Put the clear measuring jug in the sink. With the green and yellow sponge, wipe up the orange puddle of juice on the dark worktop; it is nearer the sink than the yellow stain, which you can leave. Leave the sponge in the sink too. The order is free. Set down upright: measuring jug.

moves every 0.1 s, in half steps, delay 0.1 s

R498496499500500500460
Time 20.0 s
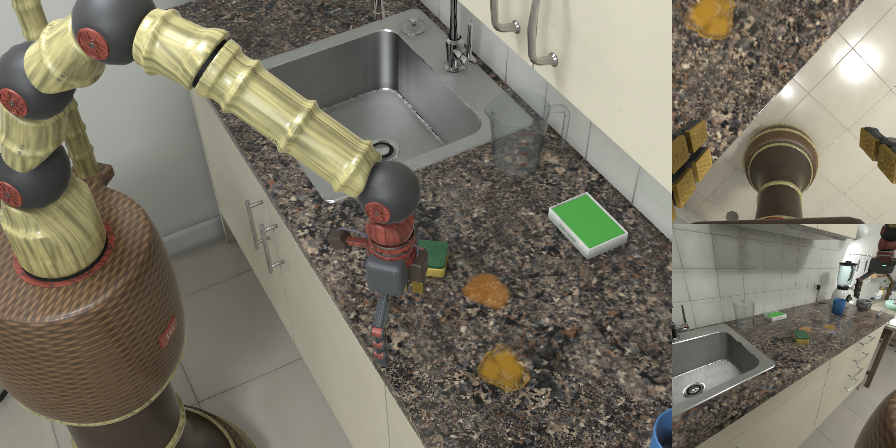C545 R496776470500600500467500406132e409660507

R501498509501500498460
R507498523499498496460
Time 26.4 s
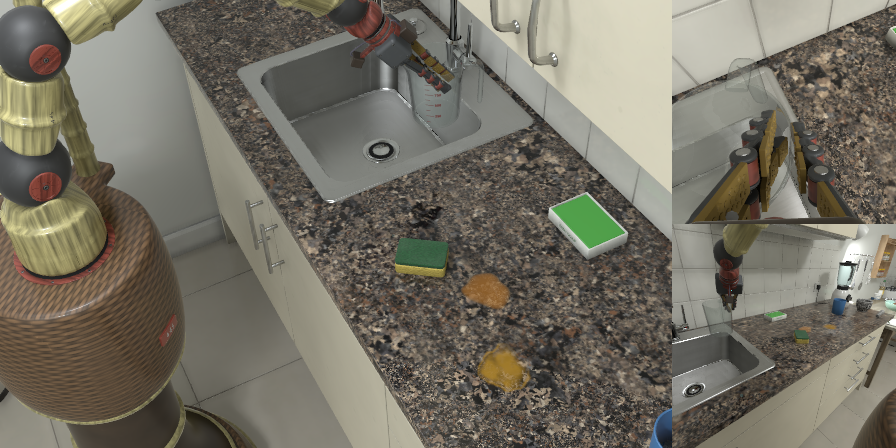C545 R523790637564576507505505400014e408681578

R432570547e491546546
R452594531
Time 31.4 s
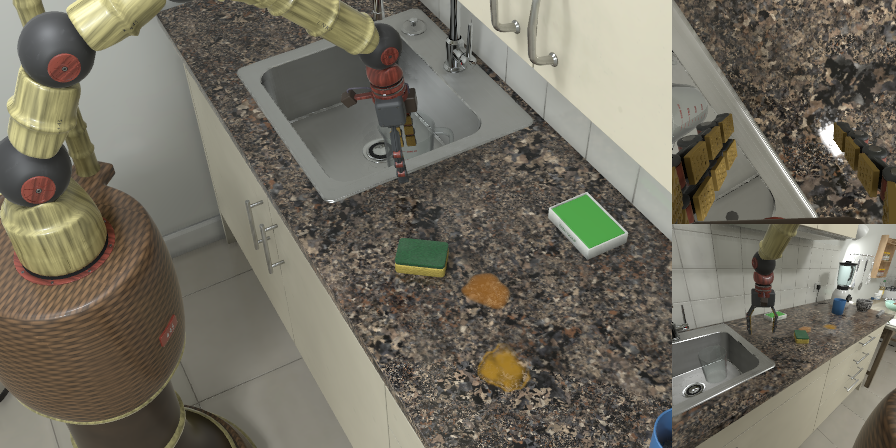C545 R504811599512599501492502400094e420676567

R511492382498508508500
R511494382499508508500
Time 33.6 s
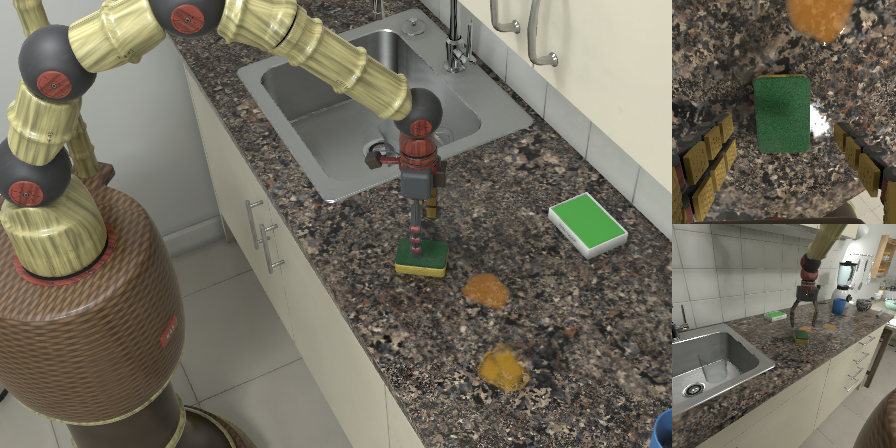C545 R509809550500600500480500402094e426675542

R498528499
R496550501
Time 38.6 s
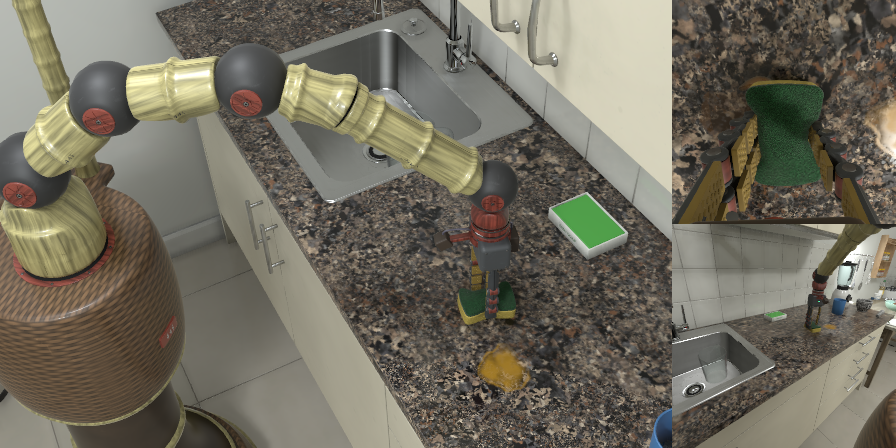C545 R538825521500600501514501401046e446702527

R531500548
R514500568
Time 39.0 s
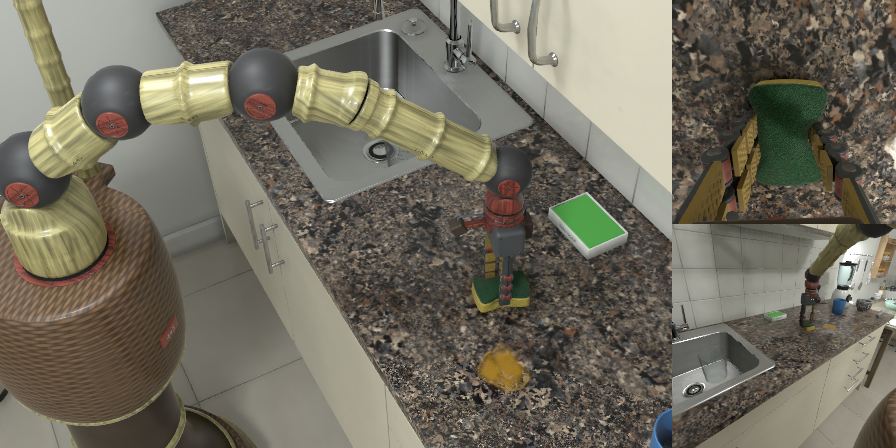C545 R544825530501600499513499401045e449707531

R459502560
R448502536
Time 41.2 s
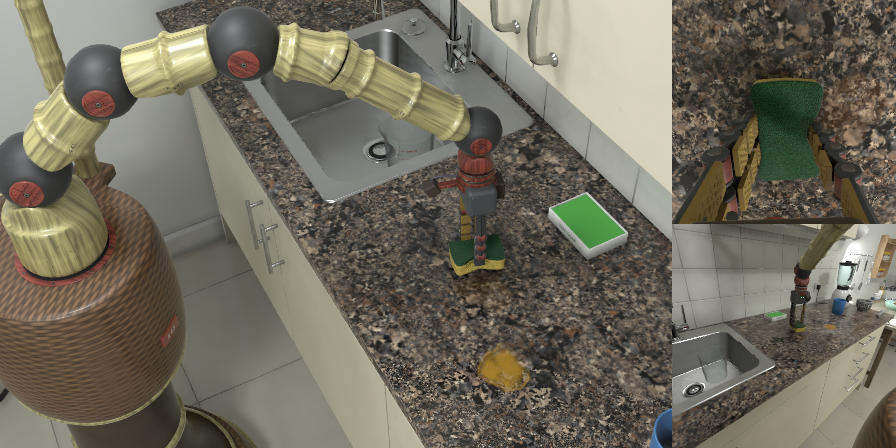C545 R533818549501600500514500401044e442695541

R444464562
R460474544
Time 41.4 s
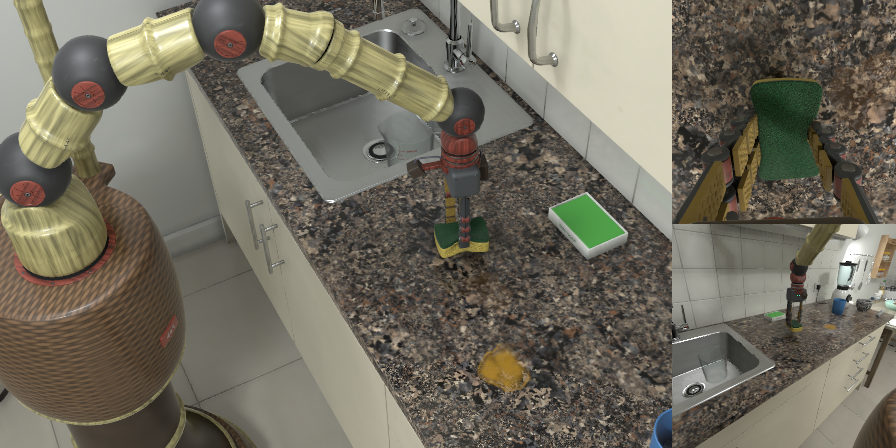C545 R526814557501600500514499401044e438689545

R474484527
R486492512
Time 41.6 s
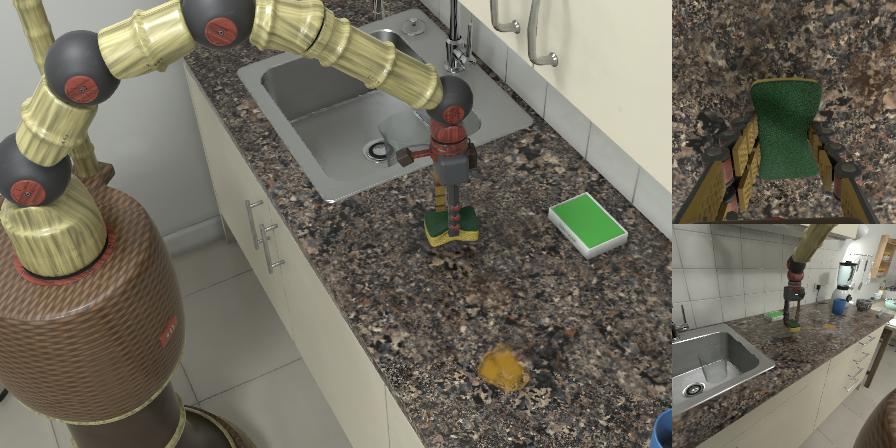C545 R523812561501600500514499401044e435685547

R492494504
hold
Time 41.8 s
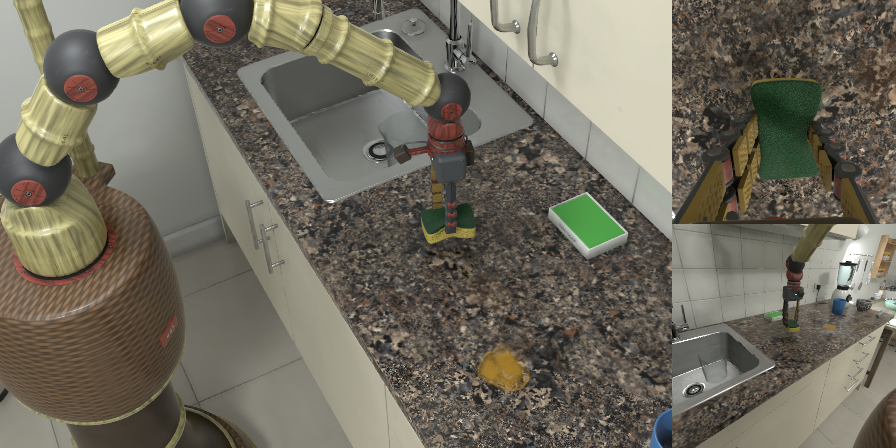C545 R522812562501600500514500401044e434685548

hold
hold
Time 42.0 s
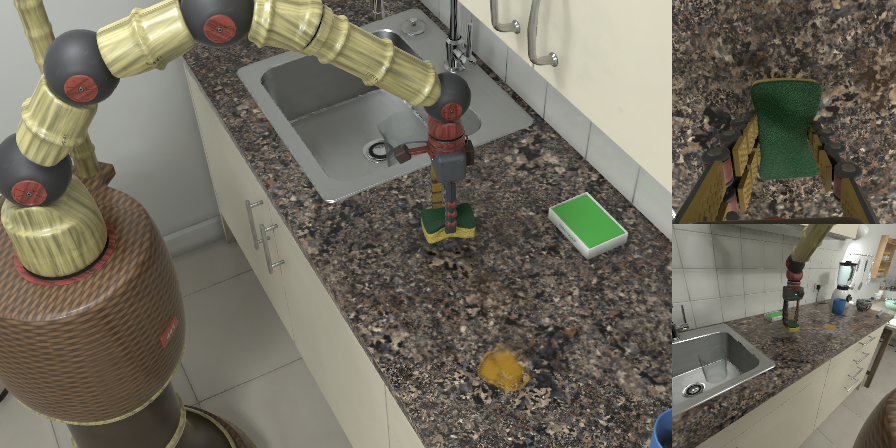C545 R522812562500600500514500401044e434684548

R489496513500504500500
R481498532500508500500
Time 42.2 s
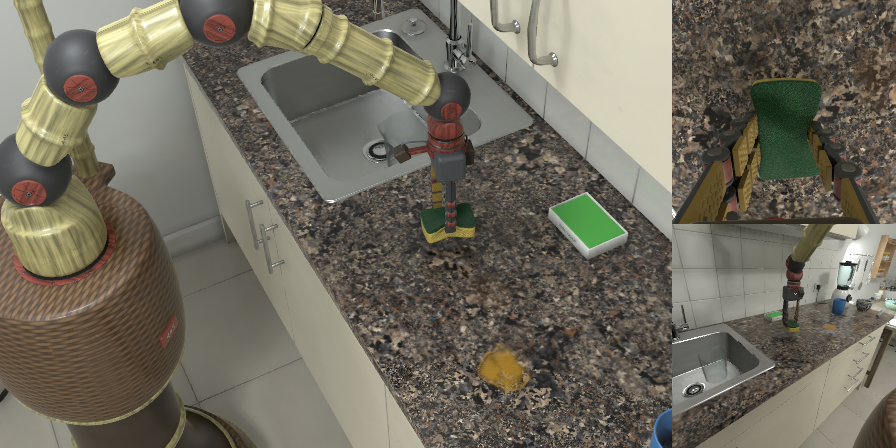C545 R522812562501600500513500401044e434684548

R469498557500512500500
R458496577500516500500
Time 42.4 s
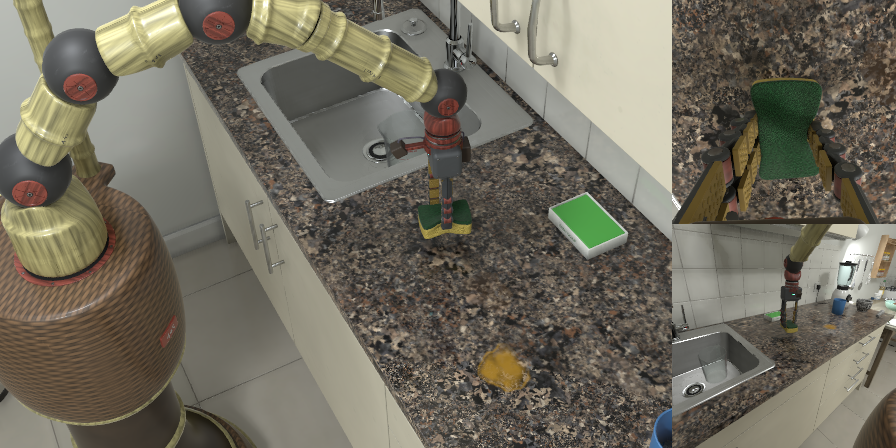C545 R520812566500600500510500401044e433684549

R450496595500518500500
R445498604500520500500
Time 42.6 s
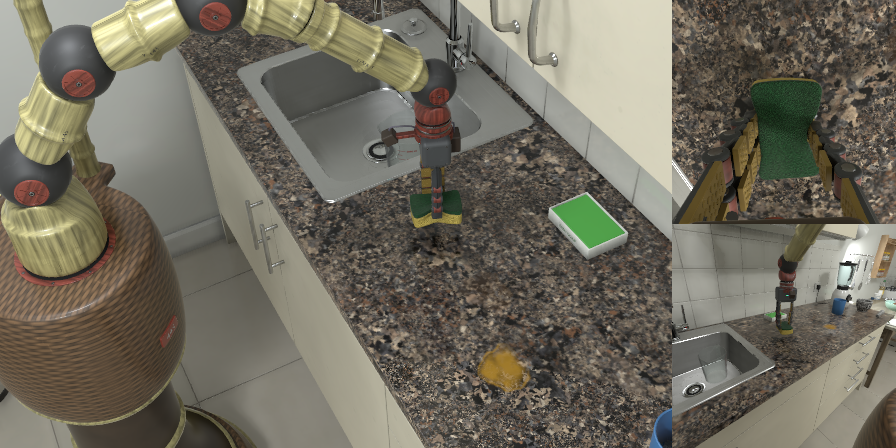C545 R516812574501600500504500400044e431683553

R444498606502522501500
R444498606502524501500
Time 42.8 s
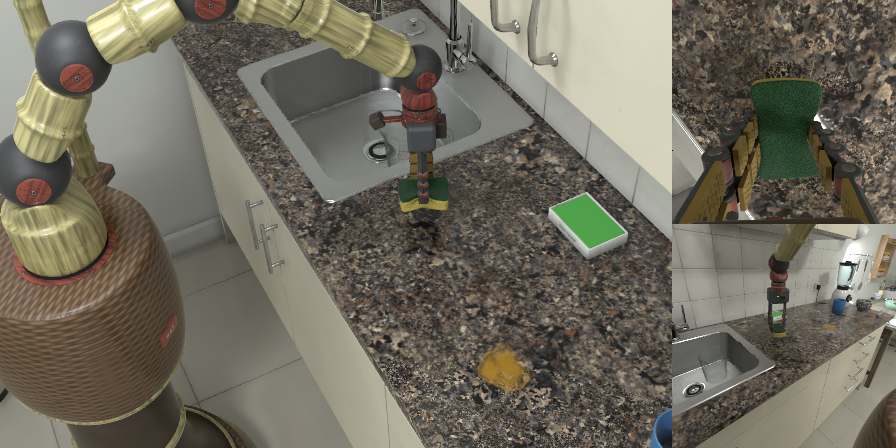C545 R510812585501600499497499400044e429681559

R446498607502524501500
R444498608502522501500
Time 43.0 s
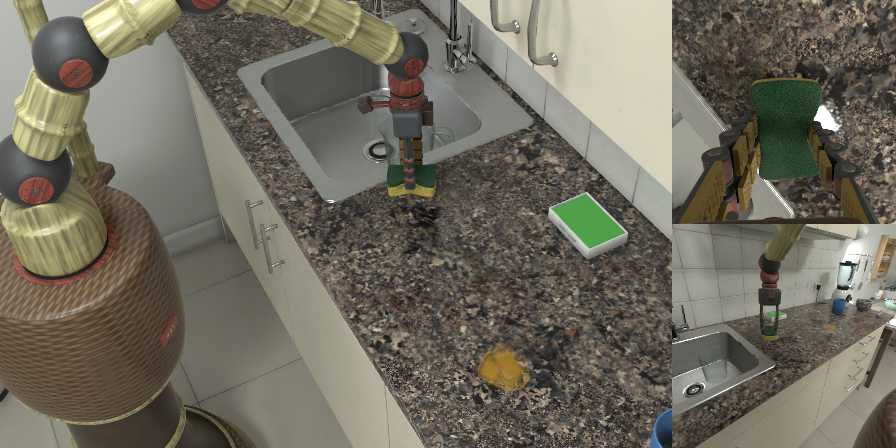C545 R505812596500600499489499401044e426680564

R444498608503522499500
R444498608503522499500
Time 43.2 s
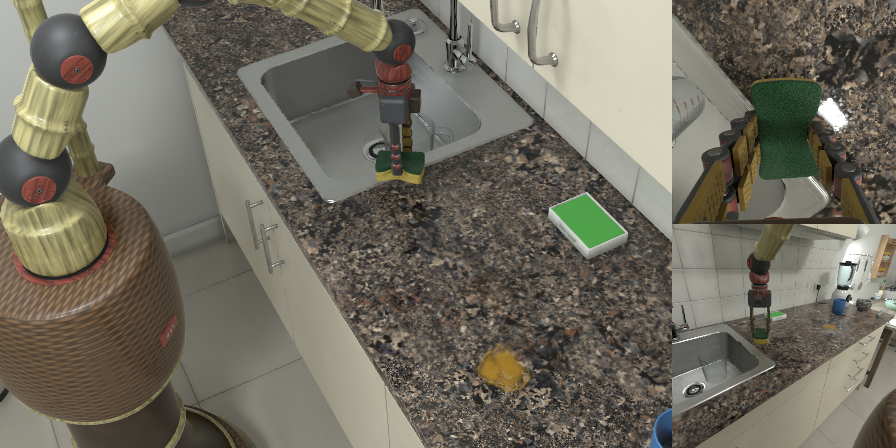C545 R500812607500600499481500402044e424680569

R444498608502522501500
R444498606502522501500
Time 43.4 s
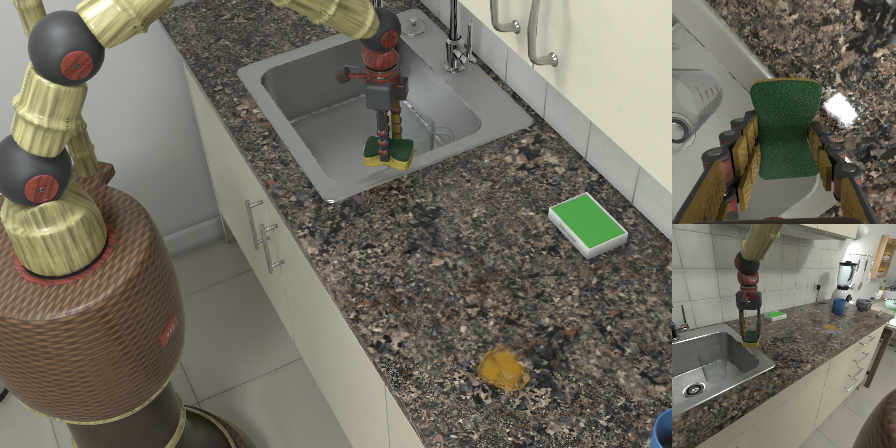C545 R494813618501600500473500404044e421680575

R444498606502522501500
R444498608502522501500
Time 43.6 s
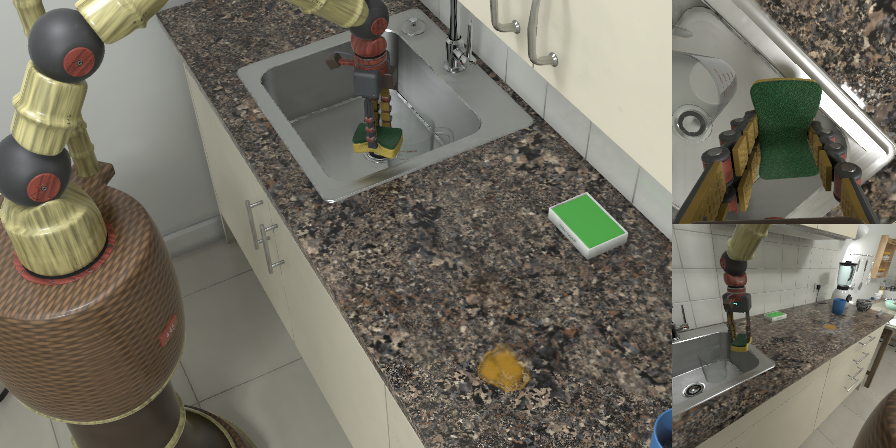C545 R489813629501600499466500406044e418681580

R444496608500522500500
R444498608500524500500
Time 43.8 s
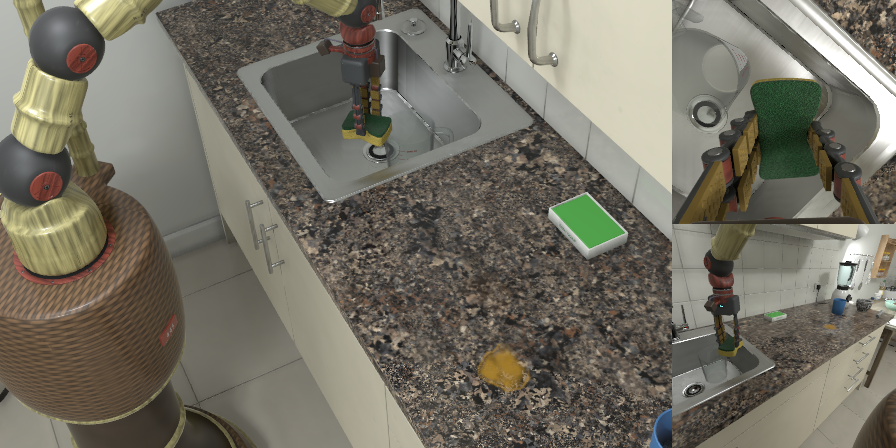C545 R483813640501600499459500409044e416682586

R444504606502526501500
R445514604502526501500
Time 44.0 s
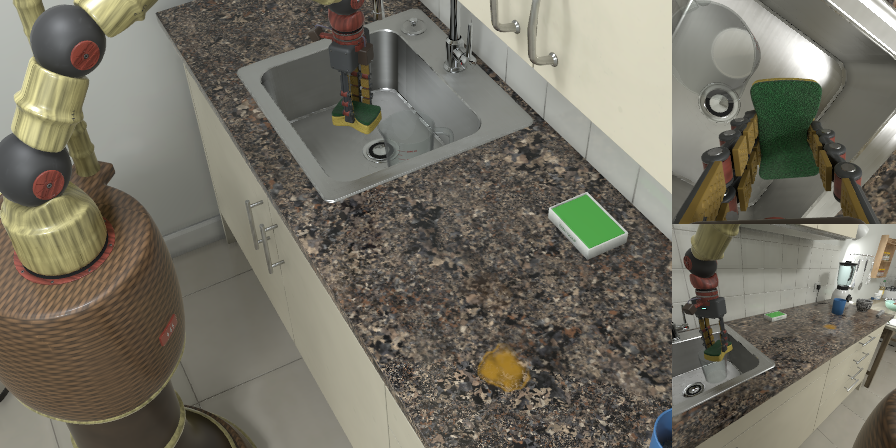C545 R478813651501600499451499413044e413684591

R451538591502522501500
R460564577503514499500
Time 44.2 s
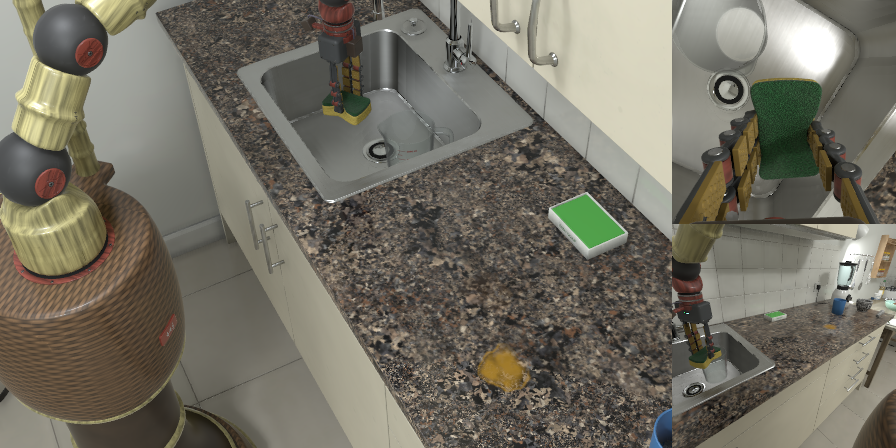C545 R473815661500600499443499418044e411687597

R472594548503508499500
R484608524
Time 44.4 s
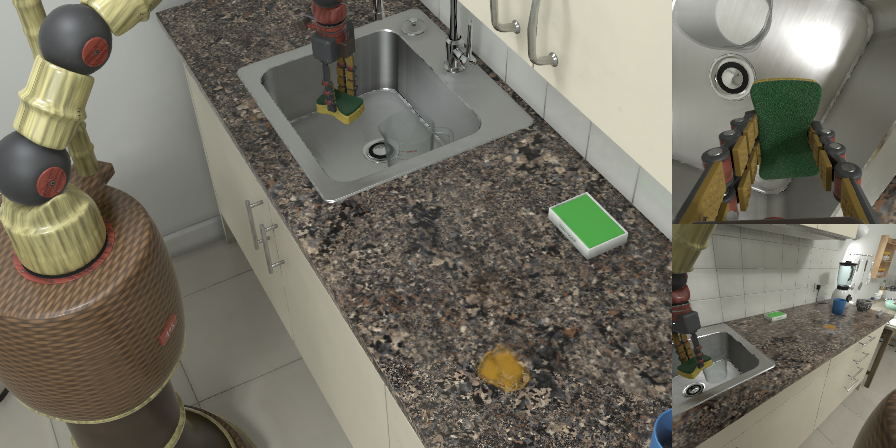C545 R469823668500600499440499420044e411692603

R494618504
R499618497
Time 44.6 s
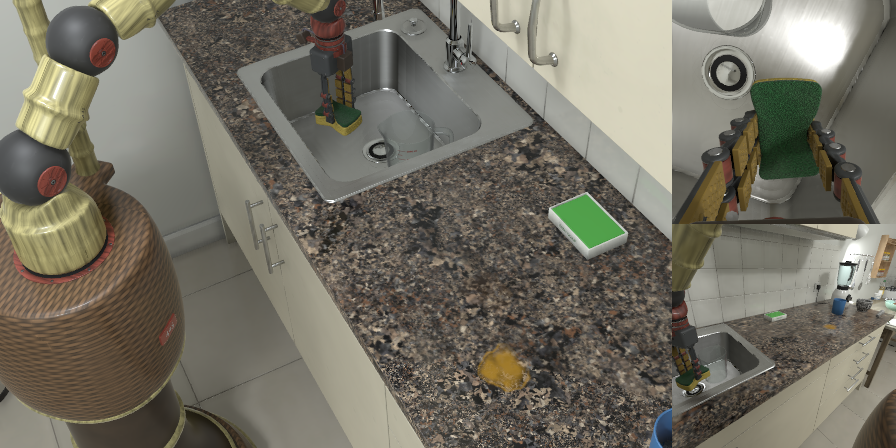C545 R468834670500600499439499421044e412699607

R497614495
R499606496
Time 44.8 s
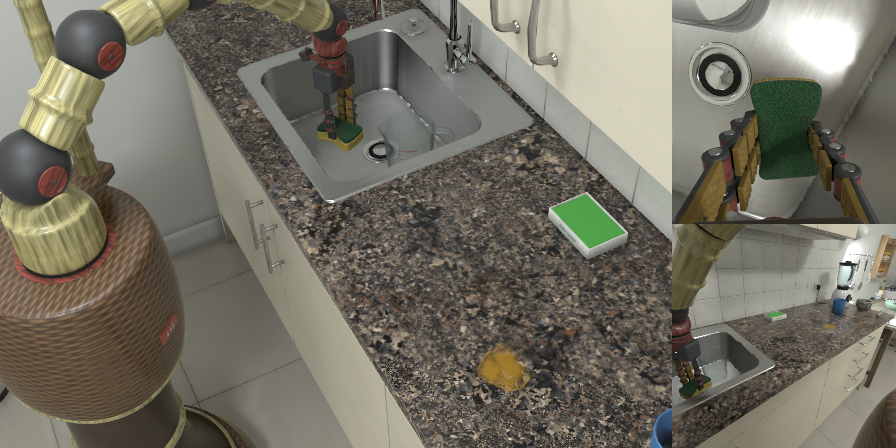C545 R468846671500600499439499421044e414708609

R499586496
R497566495
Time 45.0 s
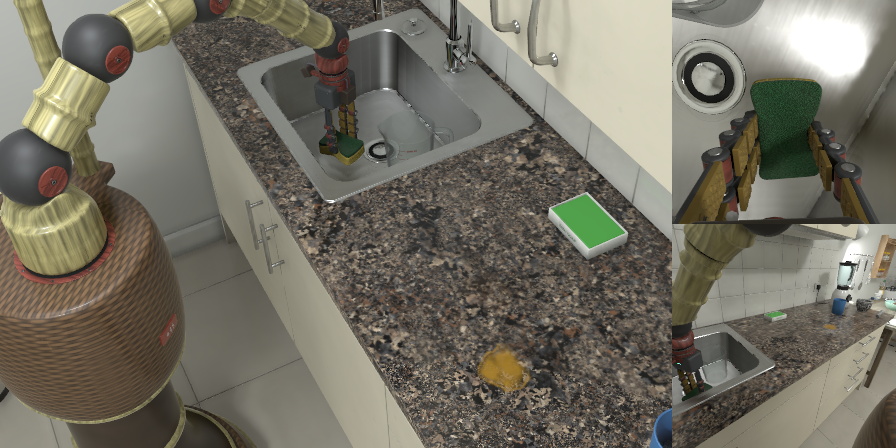C545 R468857671500600499439499421044e416715611

R499542496
R497530495
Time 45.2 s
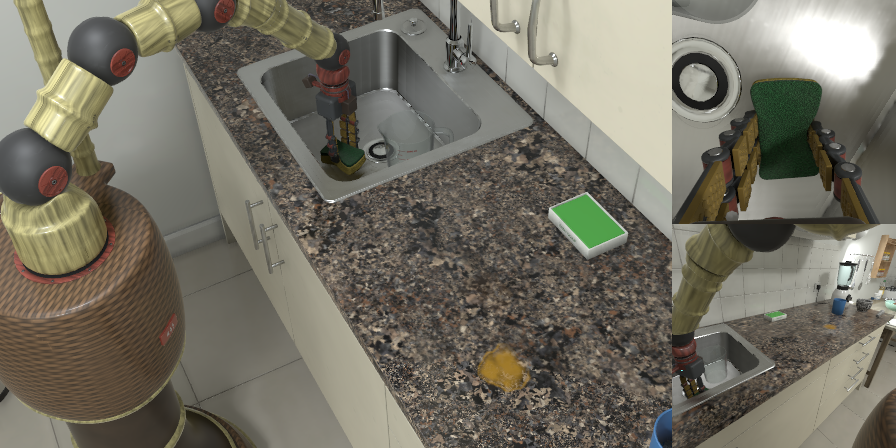C545 R469862671501600499439500421044e417721612

R499512497
hold
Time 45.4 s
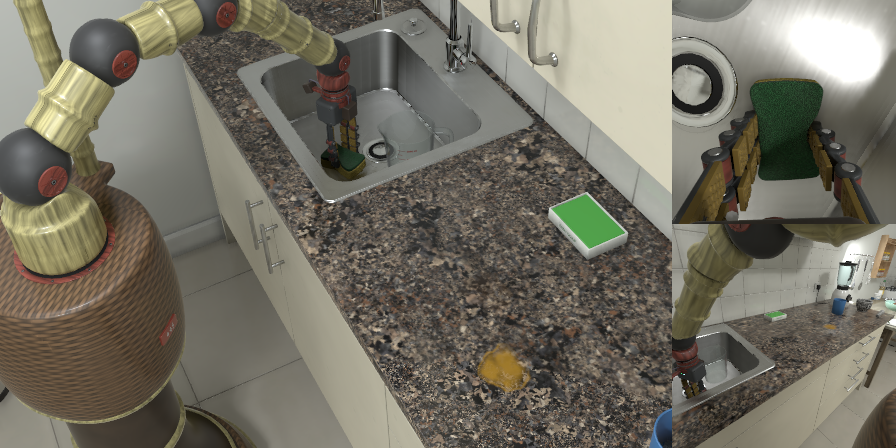C545 R469866670501600500439500421045e417723613

hold
R497500497500500500535
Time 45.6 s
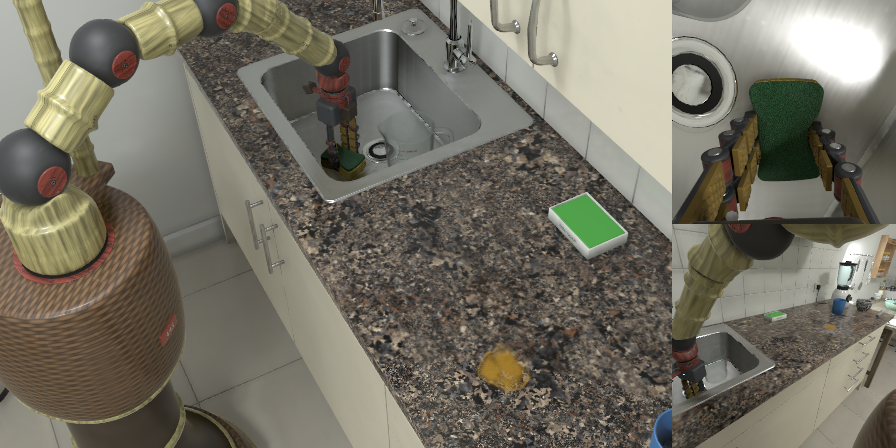C545 R468866670501600500439500421045e417724613

hold
R497500497
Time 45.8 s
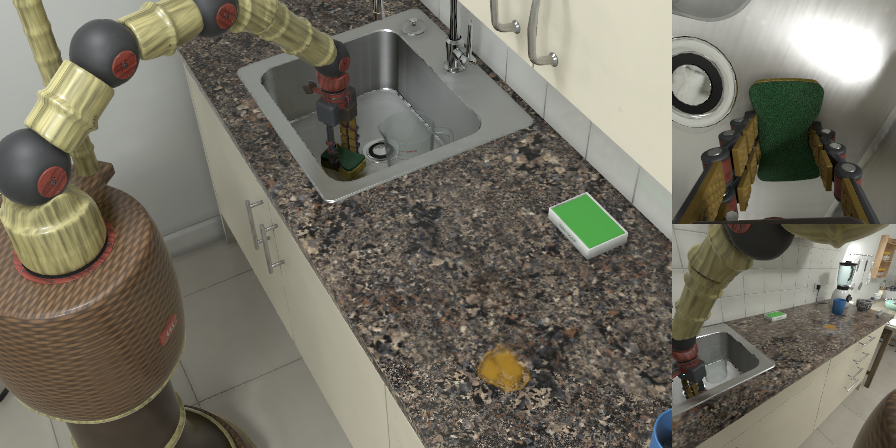C545 R468866670501600500439500421045e417724613

hold
hold
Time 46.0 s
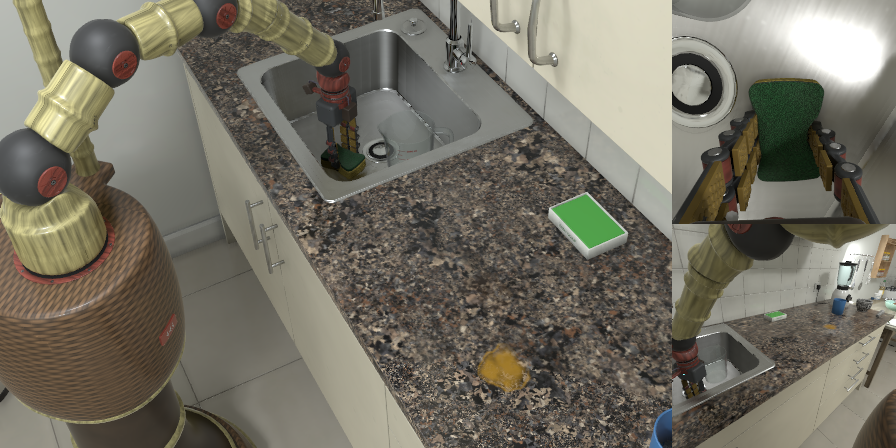C545 R468866670501600500439500421045e417724613

hold
hold
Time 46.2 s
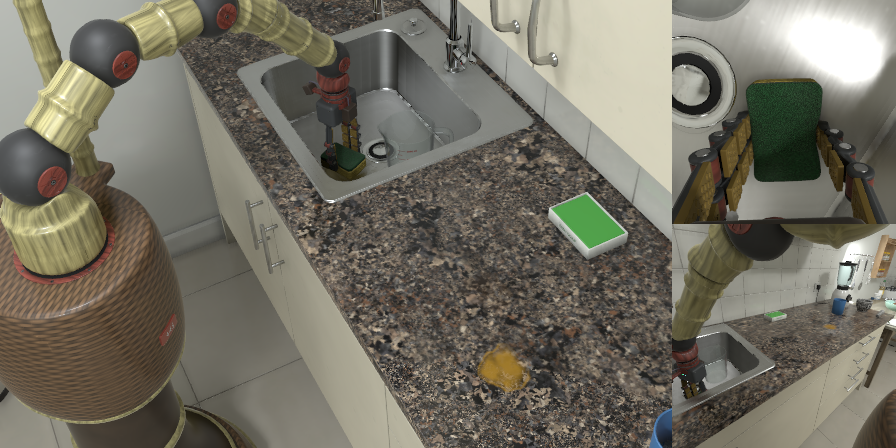C545 R468866670501600500439500421061e417724613

hold
hold
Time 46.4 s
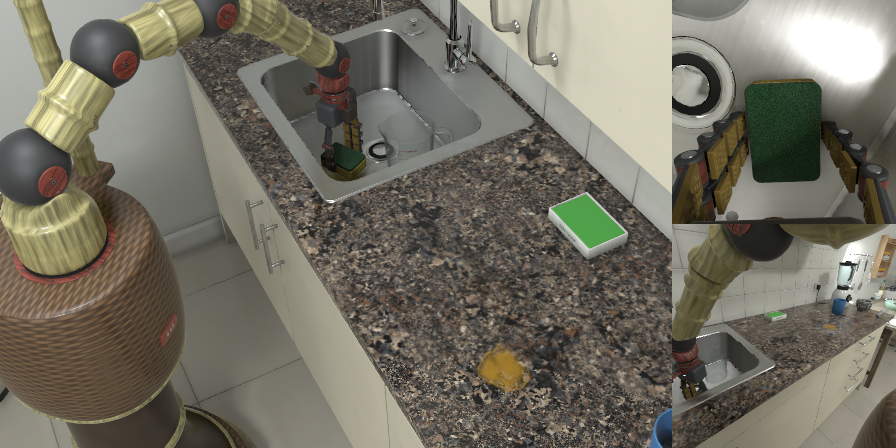C545 R468867670501600500439500421076e417724613

hold
R498492499
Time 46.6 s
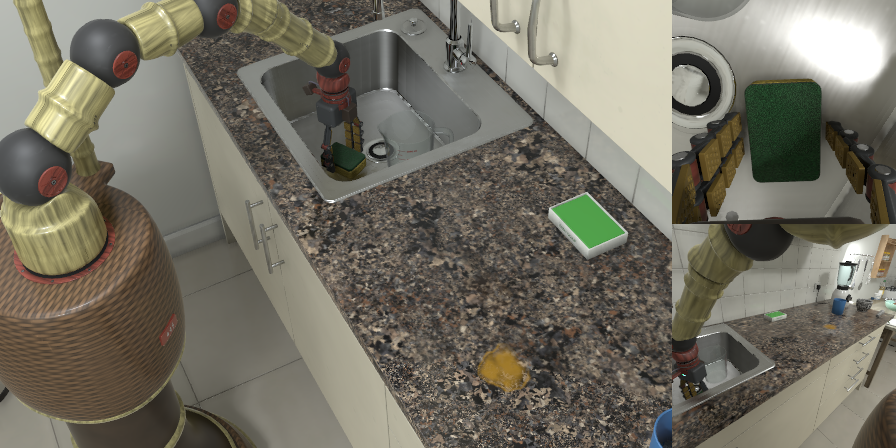C545 R468867670501600500439500421080e417724613

R498480499
R498462499
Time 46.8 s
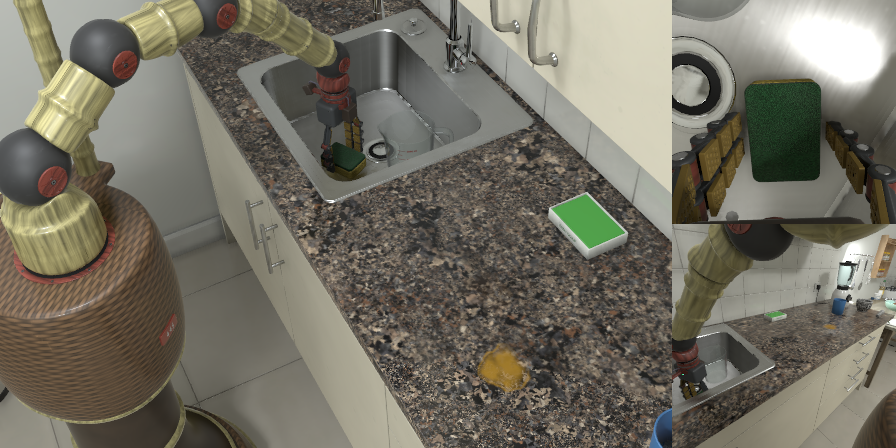C545 R468866670501600500439500421080e417724613

R498436499
R499416497
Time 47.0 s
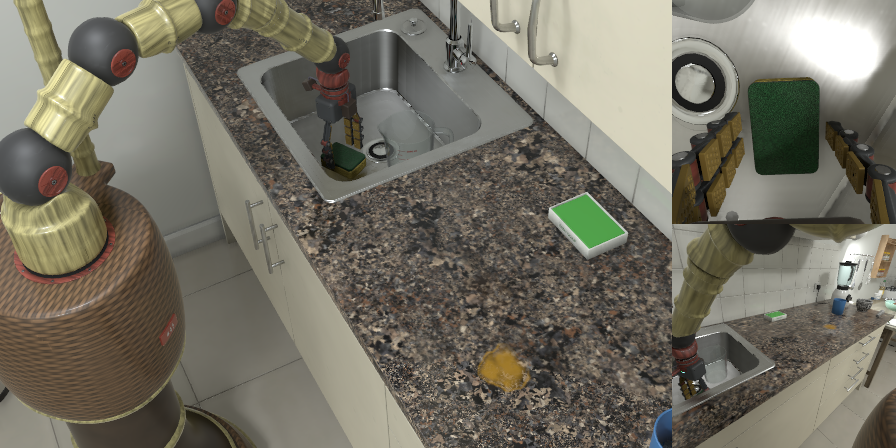C545 R468862670501600500439500421080e417722612

R498394499
R498384499499498502540
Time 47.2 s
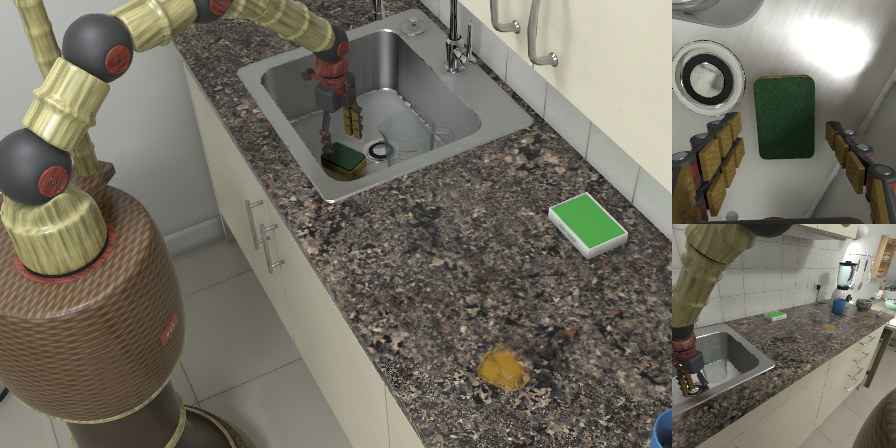C545 R469854670501600500439501421080e416716611

R496378499499498502540
R491380495497500501540
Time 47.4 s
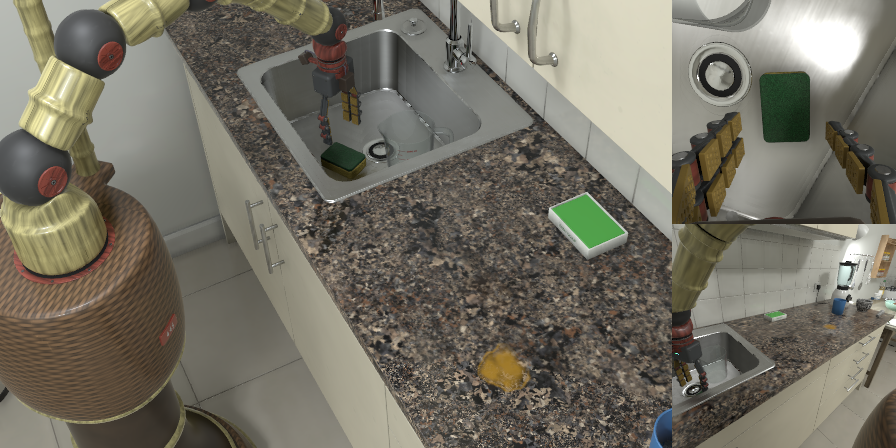C545 R468842670501600500440501420080e414708609

R484382492497500501540
R476384490499500502540
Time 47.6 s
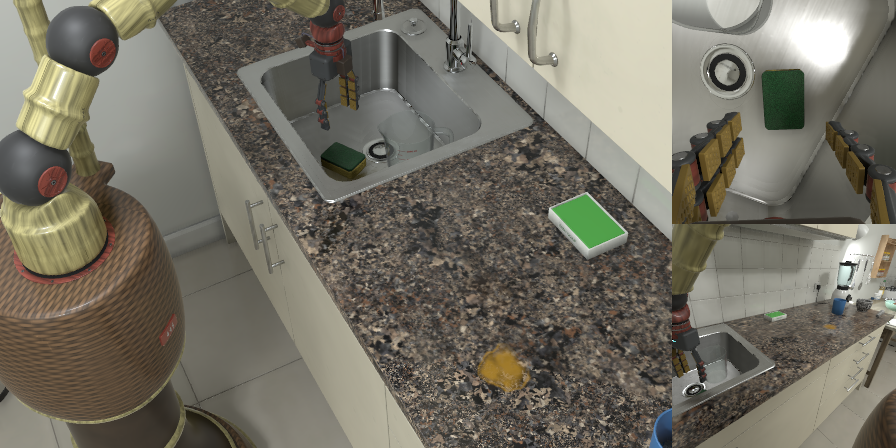C545 R468831670501600500440500420081e412700607

R473396487499500502540
R473410487500500500540
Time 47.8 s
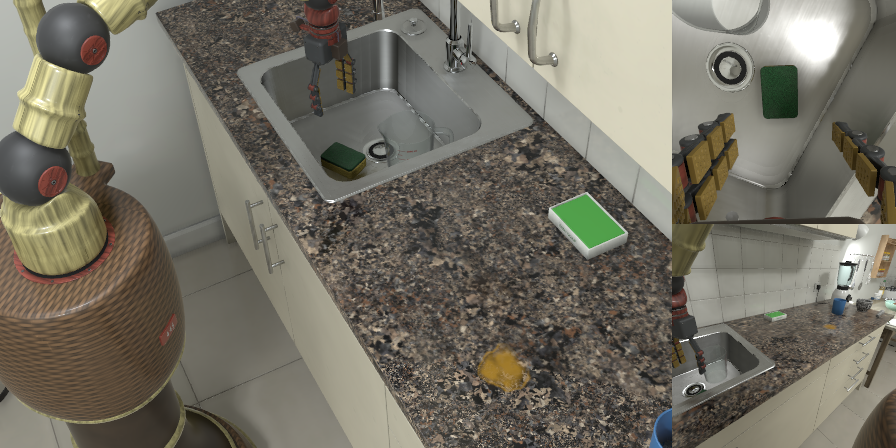C545 R465820669500600500440500420095e409692604

R478434491
R485454495
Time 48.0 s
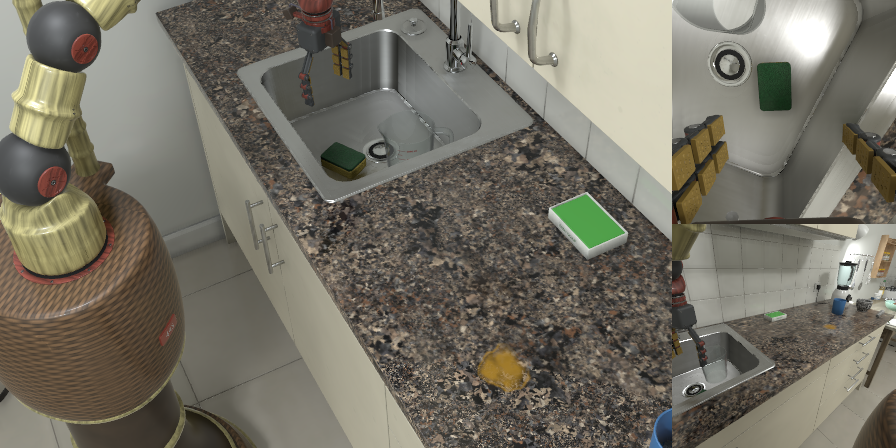C545 R463811667501600500440501420112e406685601

hold
R496490499
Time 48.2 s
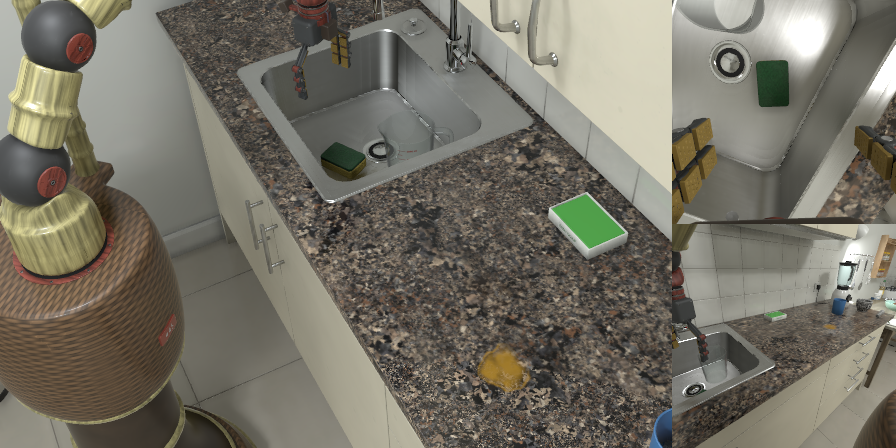C545 R462808667501600500440501420129e404682600

hold
hold
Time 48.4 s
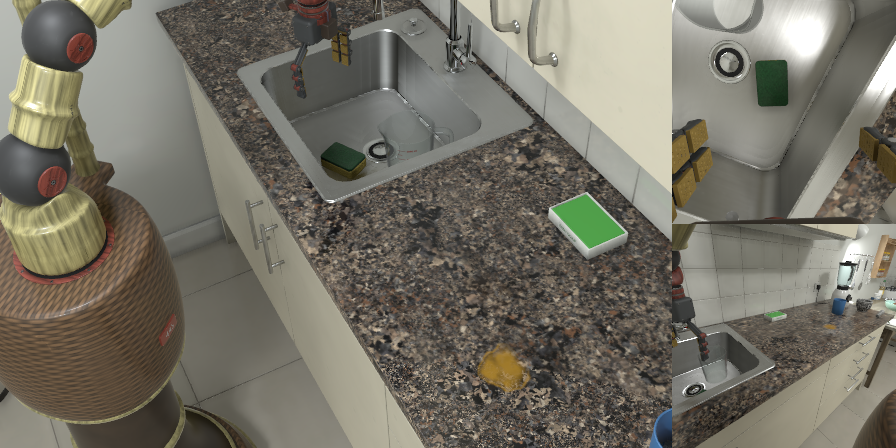C545 R462808667500600500440500420131e404681600

hold
hold
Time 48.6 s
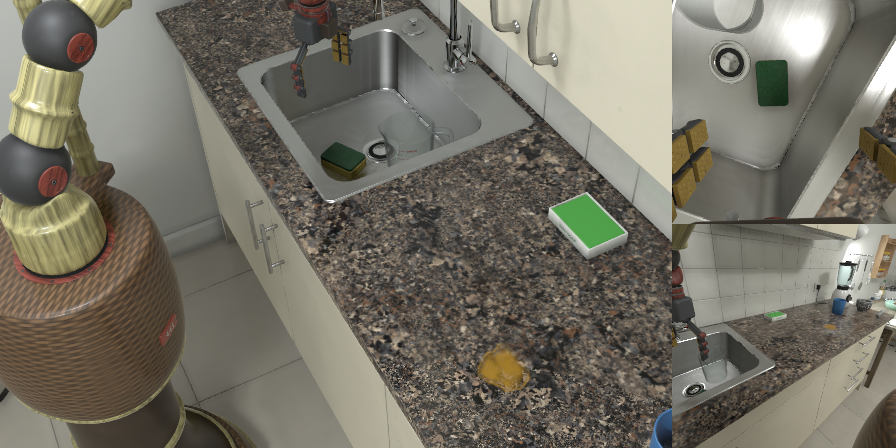C545 R462808667500600500440500420131e404681599

hold
hold
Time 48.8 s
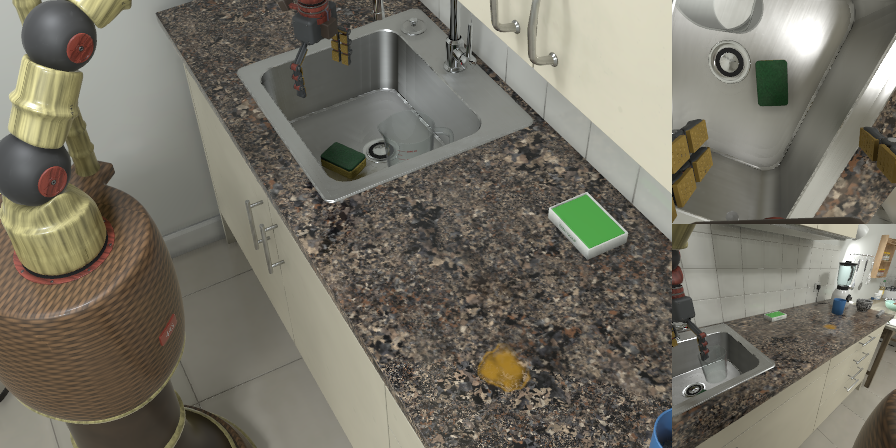C545 R462808667500600500440500420131e404681599

hold
hold
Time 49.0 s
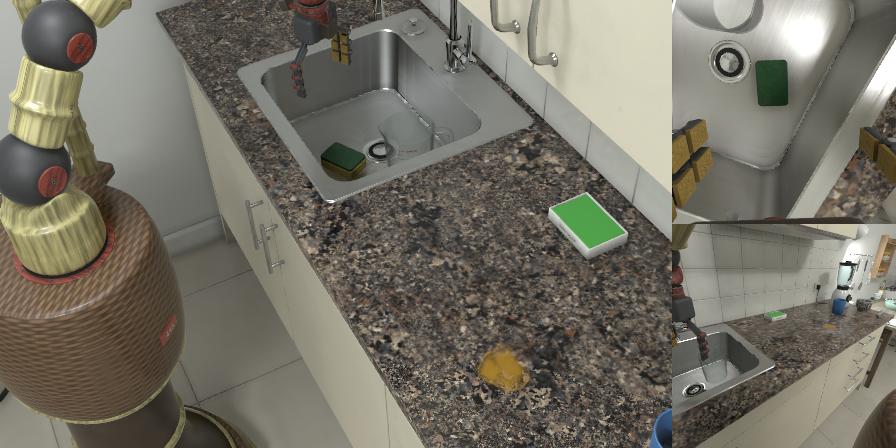C545 R462808667500600500440500420131e404681599

hold
hold
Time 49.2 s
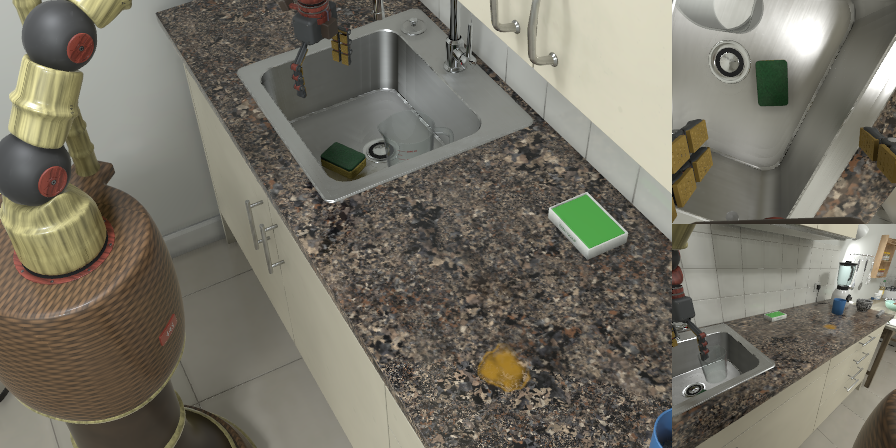C545 R462808667500600500440500420131e404681599

hold
hold
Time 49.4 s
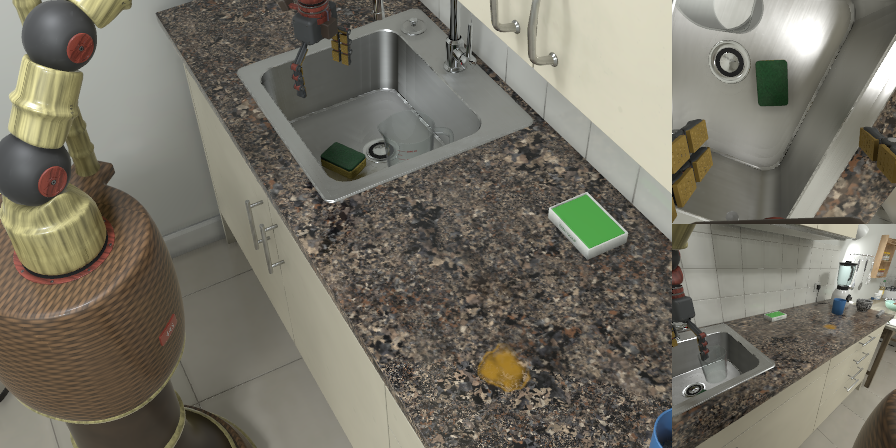C545 R462808667500600500440500420131e404681599

hold
hold
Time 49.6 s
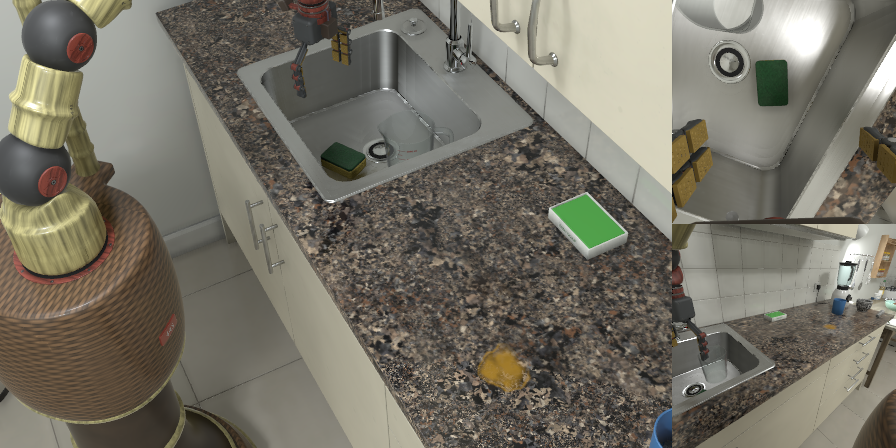C545 R462808667500600500440500420131e404681599

hold
hold
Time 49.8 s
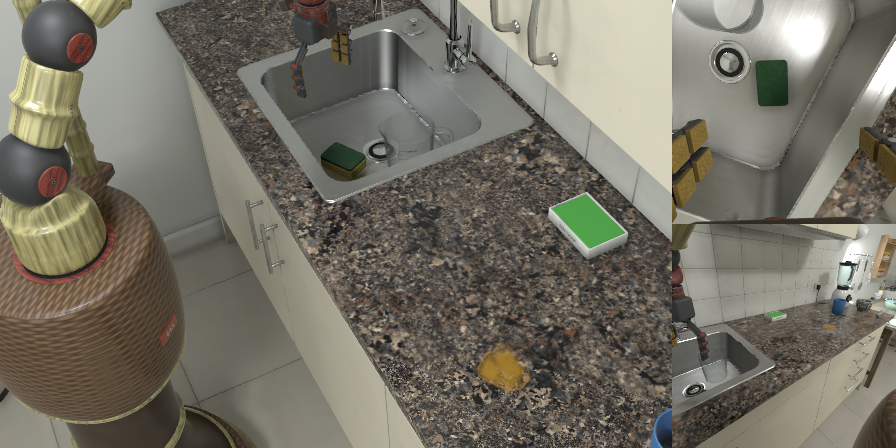C545 R462808667500600500440500420131e404681599

done
